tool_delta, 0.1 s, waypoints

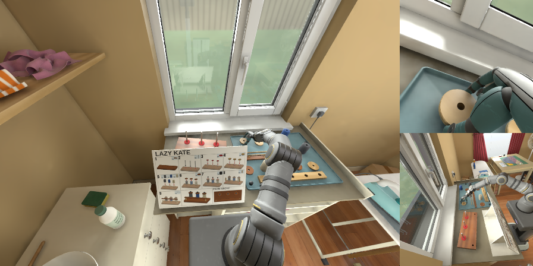R 312 691 637, -37 93 7, 19 0 98, 35, tips 13 6 105, 13 70 105, 5 37 55. Base. Camera 718, 0 69 72, 100 0 0

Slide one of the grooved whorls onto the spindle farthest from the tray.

R520500455501500499485t501512499i501487499m500500499 B500500500
